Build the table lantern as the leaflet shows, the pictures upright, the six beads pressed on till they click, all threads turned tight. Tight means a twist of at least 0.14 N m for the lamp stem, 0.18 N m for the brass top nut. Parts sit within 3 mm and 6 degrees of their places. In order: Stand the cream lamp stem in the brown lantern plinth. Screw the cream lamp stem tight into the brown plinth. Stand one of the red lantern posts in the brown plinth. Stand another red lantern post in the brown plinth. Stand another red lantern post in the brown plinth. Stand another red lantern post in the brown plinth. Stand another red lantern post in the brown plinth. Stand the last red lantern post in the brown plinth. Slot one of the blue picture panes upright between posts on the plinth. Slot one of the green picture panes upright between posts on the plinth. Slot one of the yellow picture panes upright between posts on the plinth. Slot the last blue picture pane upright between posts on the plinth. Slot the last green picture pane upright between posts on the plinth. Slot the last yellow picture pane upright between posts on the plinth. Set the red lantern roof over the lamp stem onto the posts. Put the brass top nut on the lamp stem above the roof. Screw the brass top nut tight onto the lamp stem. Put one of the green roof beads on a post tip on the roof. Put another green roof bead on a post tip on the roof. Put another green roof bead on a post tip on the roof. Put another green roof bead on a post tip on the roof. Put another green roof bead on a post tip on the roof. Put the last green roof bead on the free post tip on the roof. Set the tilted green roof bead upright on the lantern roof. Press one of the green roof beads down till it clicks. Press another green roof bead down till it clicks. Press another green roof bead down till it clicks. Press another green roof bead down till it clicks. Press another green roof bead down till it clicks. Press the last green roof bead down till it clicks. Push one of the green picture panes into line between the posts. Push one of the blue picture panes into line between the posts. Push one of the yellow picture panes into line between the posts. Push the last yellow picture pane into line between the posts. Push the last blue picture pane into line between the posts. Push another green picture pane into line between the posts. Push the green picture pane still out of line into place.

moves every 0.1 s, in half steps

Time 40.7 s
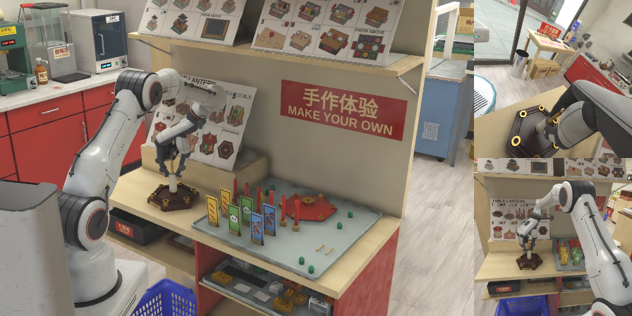C523 R446679642499600494400500510008t521544676i522585678m510562594r486558583l470558575e440585558

R503498496500554500500
R503498496500568500500m500501497r499502498l500501498
R503498496502578498500
R503498494502582498500
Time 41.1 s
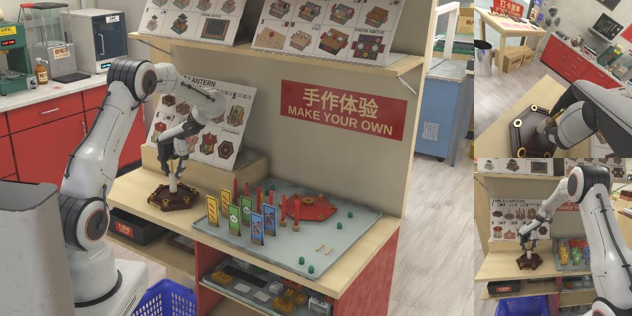C523 R447679642497600494417501555009t520544676i522585678m510563590r486559580l469559572e438574547

R501498494502582498500t503512497m500501499r500502499
R501498494502582498500
R499498494502580498500
R499498494503574496500
